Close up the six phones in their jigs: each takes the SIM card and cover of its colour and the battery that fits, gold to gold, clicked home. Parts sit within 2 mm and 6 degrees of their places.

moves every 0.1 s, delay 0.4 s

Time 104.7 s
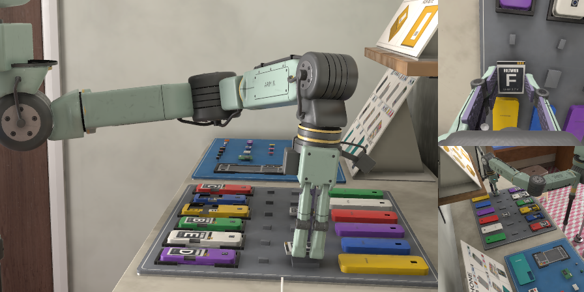C512 R537583488492600500495500600043e501537567

R479500532501456500500e484492540
R480500533501456500500e482491538
R480500533501456500500e481491535
R480500532501457501500e479490534
R480500532501457501500e477488532
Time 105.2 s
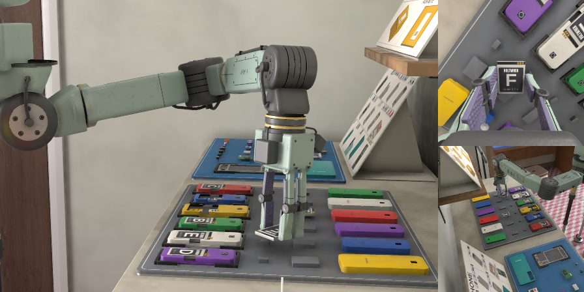C512 R526582504497600495426501567043e494533590

R479500532501456501500e477492530
R479499532502456501500e477496529
R480500532502456501500e475494528
R480501533501456501500e472489525
R480500533501456501500e469486525
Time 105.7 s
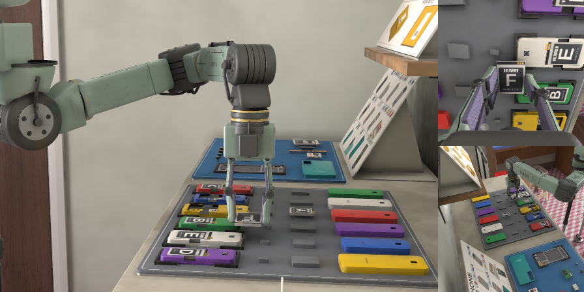C512 R514582522501600496400500490043e482528609

R479500533501456502500e467486523
R480500531501457502500e466486521
R482500529501460501500e467488519
R484500525501466501500e471490515
R489501517500477502500
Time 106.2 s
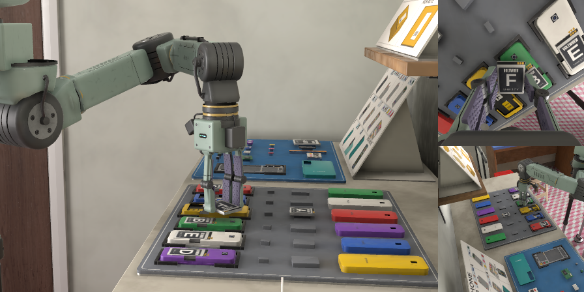C512 R503583540501600499439500420043e465522623

R493502511500485501500e489504508
R497503505500493500500e497508504
R499504501
R500503500
R500502500
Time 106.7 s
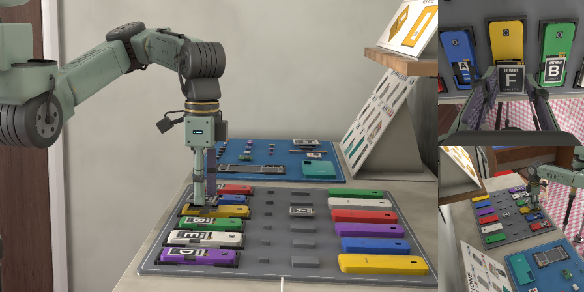C512 R495583551500600500490500401043e452519630

hold
hold
hold
R501502499
R502504499
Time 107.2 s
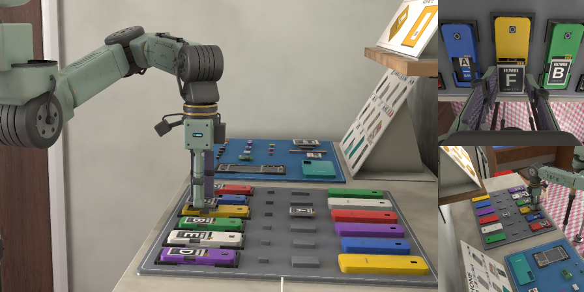C512 R495584551500600500491500400043e452521631

R501504499500501500500
R501503500
R501502500
R501502500
R501501500
R501500500500500500504
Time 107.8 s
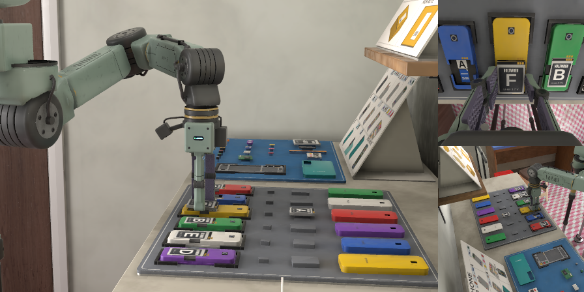C512 R496586551500600500490500400043e453522631

hold
hold
hold
hold
hold
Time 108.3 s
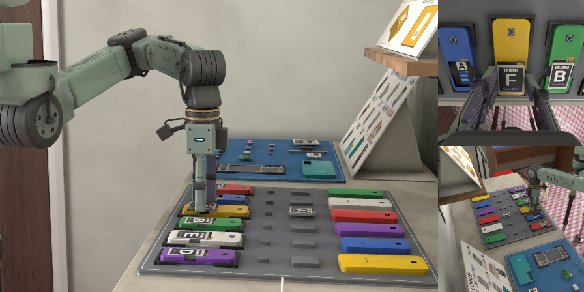C512 R496586551500600500490500400048e453522631

R499498500
R499495500
R500496500
hold
hold
R500500500500500500478
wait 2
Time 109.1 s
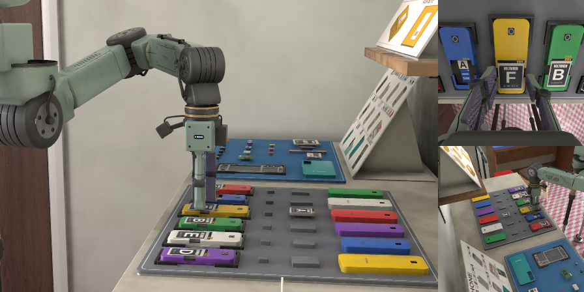C512 R496585551500600500490500400047e453521631

hold
hold
hold
R500501500
R500503500
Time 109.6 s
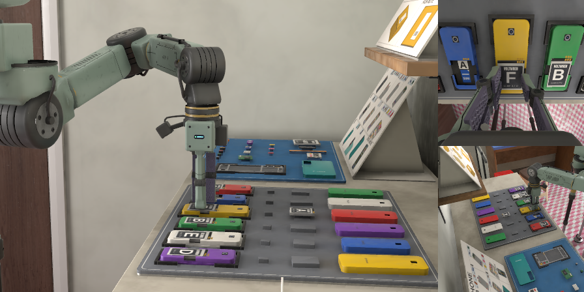C512 R496585551500600500490500400025e453521631

R500506500
R500507500
R500509500
R500512500
R500515500
R500516500
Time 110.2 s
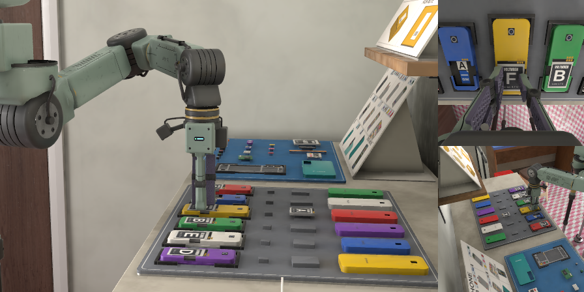C512 R496586551500600500490500400026e453522631

R500512500
R500505500
R500502500
R500501500
hold
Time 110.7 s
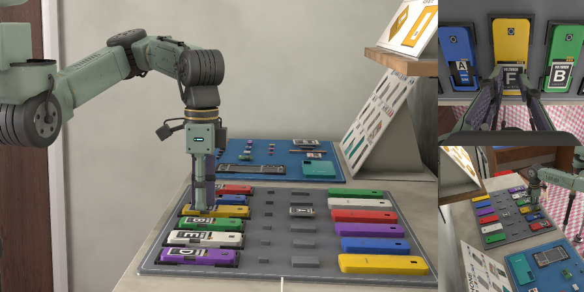C512 R496586551501600500490500400026e453522631

hold
R500497500e499494498
R501492500500500500521
R507490499
R516493498
R530496497500500499500
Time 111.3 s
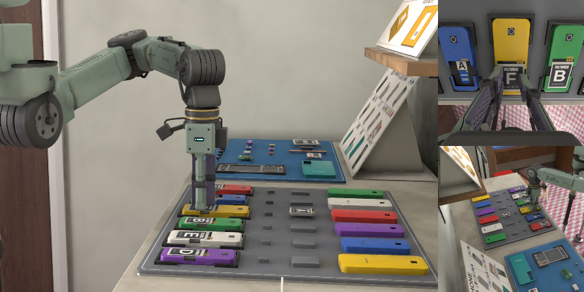C512 R496586551500600500490500400026e453521631

R542499496500500497500
R549500495500499497500e524501484
R549500495500499497500e523500483
R550499494500500496500e524502482
R548499494499500496500e523504482
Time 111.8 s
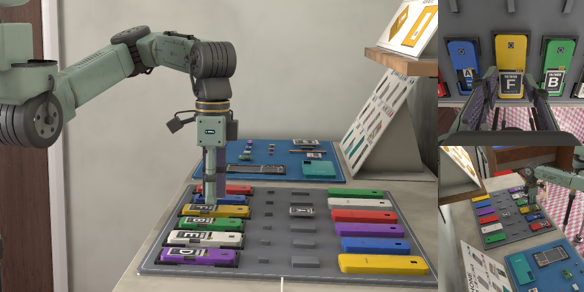C512 R506582550501600500490500400047e459521627

R543500496500500497500e519503484
R536500496500500497500
R526502497
R517504498500500498500
R508504499
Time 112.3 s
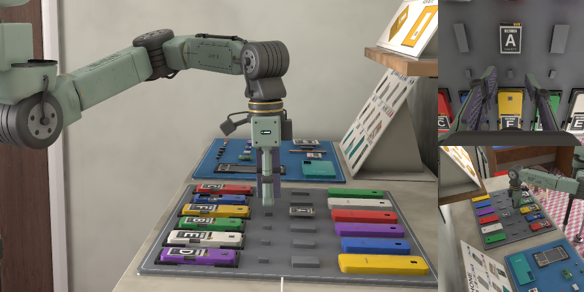C512 R532582547506600499491500400047e472522617

R502503500
hold
hold
hold
R500503500
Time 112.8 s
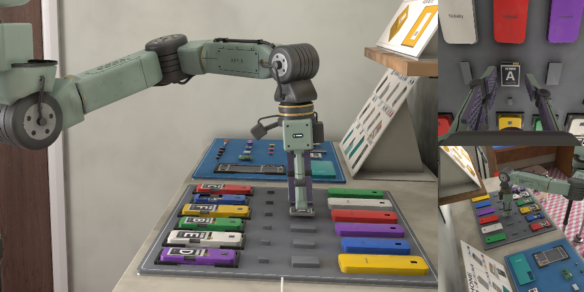C512 R542583546508600499491500400047e476525614

R500506501500501500493
R500507501
R500507500
R500506500
R500504500
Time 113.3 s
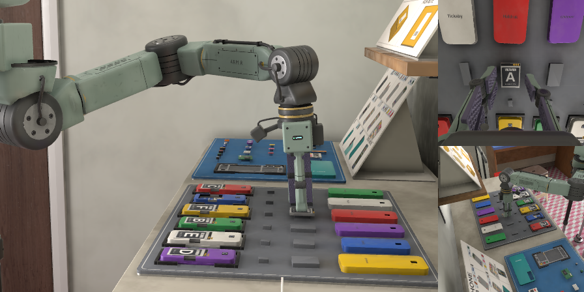C512 R542585547508600499490500400045e476525614

hold
hold
R500500500500500500491
hold
hold
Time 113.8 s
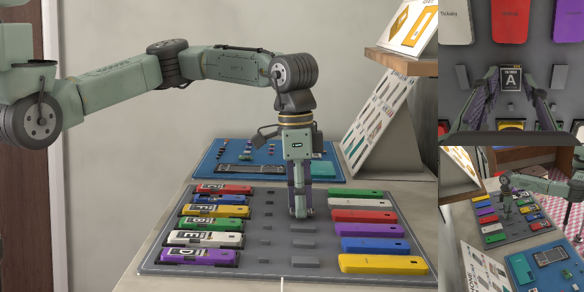C512 R542587547508600499490500400040e476527614

hold
hold
hold
R500495500
R499489501
R493487504e493491504
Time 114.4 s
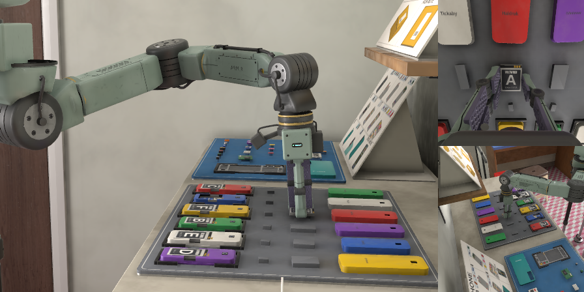C512 R542587547508600499490500400033e476527614

R486489508500500501500e488490509
R473493516500500502500e479493518
R460498523500500503500e469497527
R455500526500500503500e465499528
R455500527500500504500e463498526
R454501527500500504500
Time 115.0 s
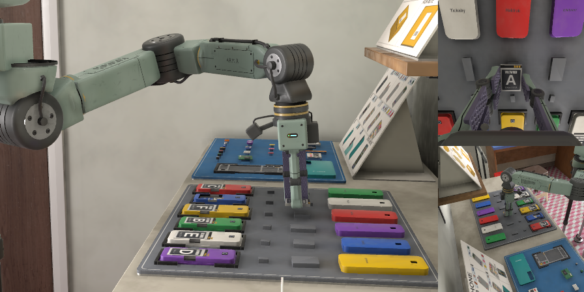C512 R538582549508600499490500401033e471523619

R455501526500500504500
R459501524
R464501521501500503500e465500515
R475501514
R485502509
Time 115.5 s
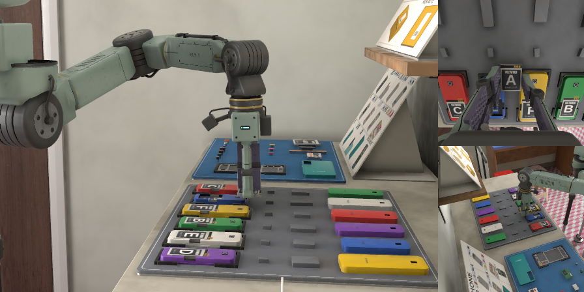C512 R514582563504600499490500400033e450523633

R493504504500500502500
R498504502500500501500
R500503500
R500502500
hold
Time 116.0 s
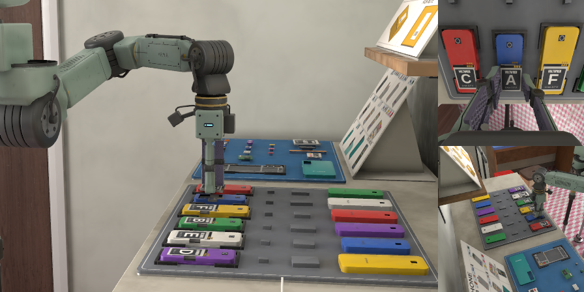C512 R499583571500600500490500400033e438524638

hold
hold
R500502500
R500504500
R500504499
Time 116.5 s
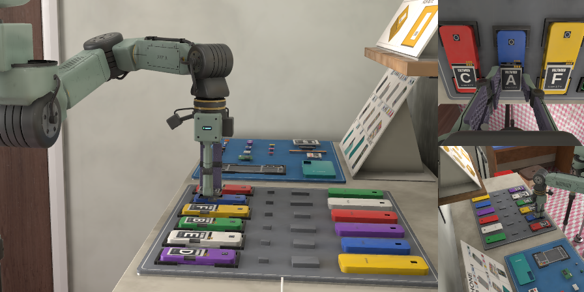C512 R499584572500600500490500400033e438524638

R501503499
R501503500
R501502500
hold
R501501500500500500510
R500501500500500500504
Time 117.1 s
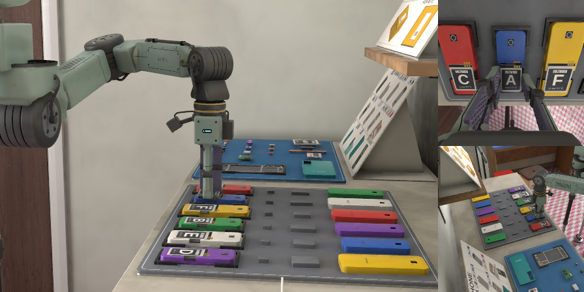C512 R499586571500600500490500400033e438525638

hold
hold
hold
hold
R500498500
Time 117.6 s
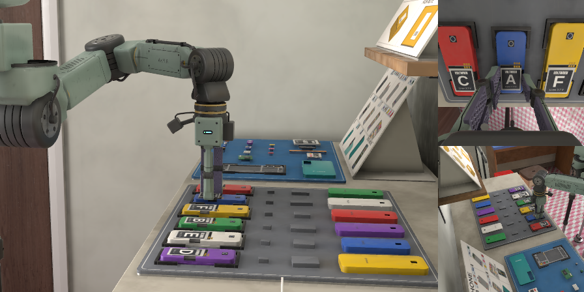C512 R499586571500600500490500400038e438525638

R500495500
hold
hold
R500500500500500500478
hold
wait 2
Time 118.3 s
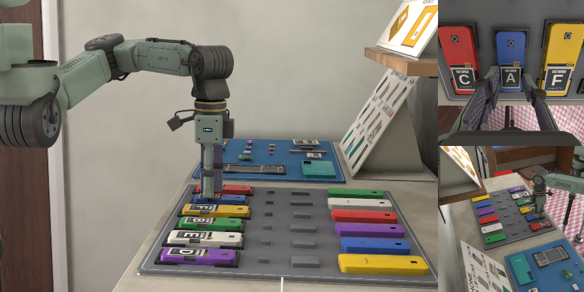C512 R499585571500600500490500400038e438525638

hold
hold
hold
R500502500
R500505500
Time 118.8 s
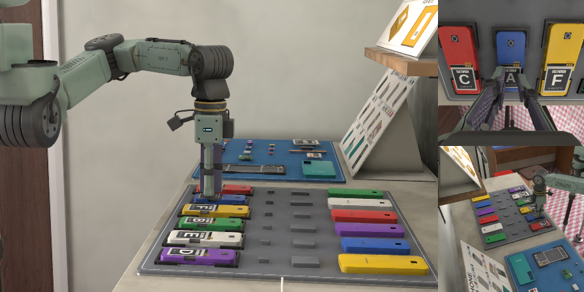C512 R499585571500600500490500400016e438525638

R500507500
R500508500
R500512500
R500514500
R500515500e501502500
hold
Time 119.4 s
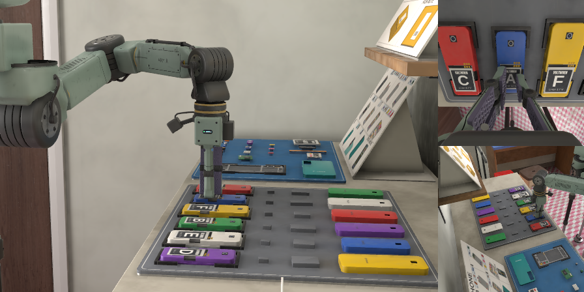C512 R499586571500600500490500400016e438526638

R500509501
R500503501
R500502500
R500502500
hold
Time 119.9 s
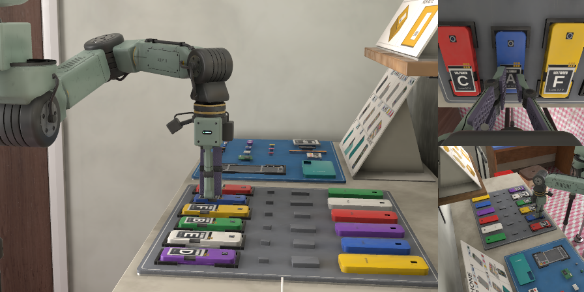C512 R499586571500600500490500400016e438525638

hold
R500497500
R501492500500500500540
R508491500500500500540
R517492499500500499540
R532495497500500498540e520497492
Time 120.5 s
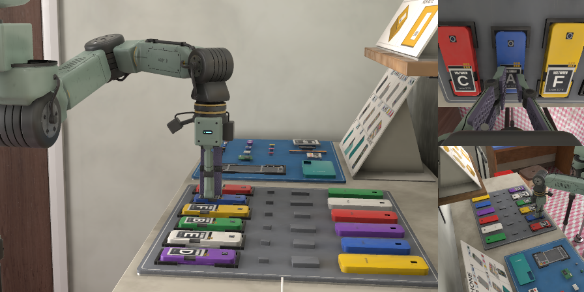C512 R499586571500600500490500400016e438525638

R545498495499500496539e529498487
R550500494500500496500
R553499494500500495500
R552499494500501495500e531504484
R552500494499501495500e530503482
